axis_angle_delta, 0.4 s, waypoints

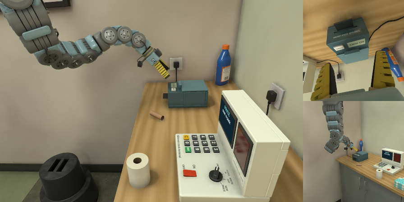R 629 223 170, 63 -14 -77, 22 98 0, 92. Base. Camera 421 -677 482, 11 89 -45, 99 -16 -6

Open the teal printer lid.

position: 1.2 -1.1 -0.1; rotation: -0.18 -0.94 -0.30 2.3
base: 0.0 0.0 0.0
